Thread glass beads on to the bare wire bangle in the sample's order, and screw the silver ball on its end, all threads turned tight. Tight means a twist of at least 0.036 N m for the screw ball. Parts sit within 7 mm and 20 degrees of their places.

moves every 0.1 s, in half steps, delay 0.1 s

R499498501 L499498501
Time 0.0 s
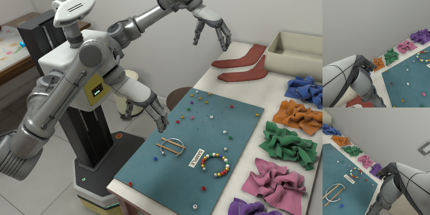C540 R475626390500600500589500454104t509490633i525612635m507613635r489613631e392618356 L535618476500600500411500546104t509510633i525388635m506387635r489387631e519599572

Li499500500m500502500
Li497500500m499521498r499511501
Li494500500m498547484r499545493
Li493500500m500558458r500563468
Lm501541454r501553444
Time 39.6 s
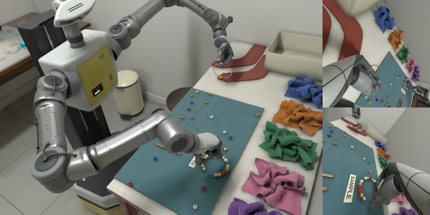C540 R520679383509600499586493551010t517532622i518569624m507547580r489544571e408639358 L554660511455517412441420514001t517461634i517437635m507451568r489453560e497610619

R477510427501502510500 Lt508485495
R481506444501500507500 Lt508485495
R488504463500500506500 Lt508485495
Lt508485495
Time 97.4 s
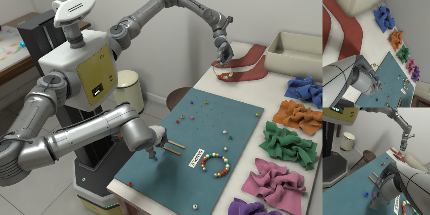C540 R474681402502600502534498594010t517532622i518570624m507547580r489543571e384621355 L554660511455517412442420514001t517461634i517437635m507451568r489453560e497611619

Lt508485495
Lt508485495
Lt508485495
Lt508485495
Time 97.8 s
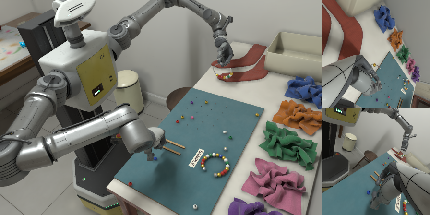C540 R474681402501600501534499594010t517532622i518570624m507547580r489543571e385621355 L554660511455518412441420514001t517461634i517437635m507451568r489453560e497611619

R497500500 Lt508485495
Lt508485495
Lt508485495
Lt508485495
Lt508485495
Lt508485495
R499508501 Lt508485495
R498526504 Lt508485495
R500538506 Lt508485495
R498540504 Lt508485495
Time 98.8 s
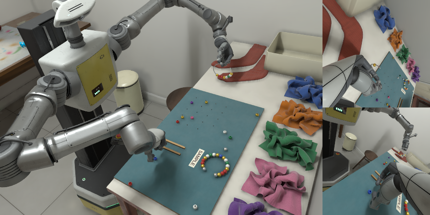C540 R474685402501600501534499594010t517532622i518570624m507547580r489543571e385623355 L554660511455518412441420514001t517461634i517437635m507451568r489453560e497611619

R497536503 Lt508485495
R497528503 Lt508485495
R499518501 Lt508485495
Lt508485495
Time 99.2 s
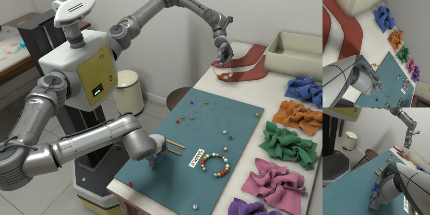C540 R474692403501600501534498594010t517532622i518570624m507547580r489544571e386626354 L554660511455518412441420514001t517461634i517437635m507451568r489453560e497611619

Lt508485495
Lt508485495
Lt508485495
Rt500503500i500497500 Lt508485495
Rt501505500i501495500 Lt508485495
Rt501505500 Lt508485495
